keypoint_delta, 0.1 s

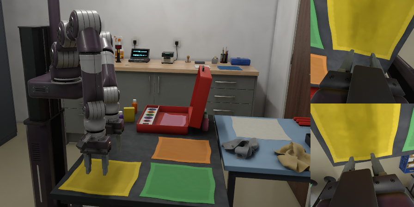R -197 516 937, 0 100 1, 99 0 -13, 50. L -169 513 1111, 1 100 0, -99 1 12, 49. Base. Camera 586, 0 28 96, 100 -1 0

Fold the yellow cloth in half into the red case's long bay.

R498512499 L498512500 B500500500
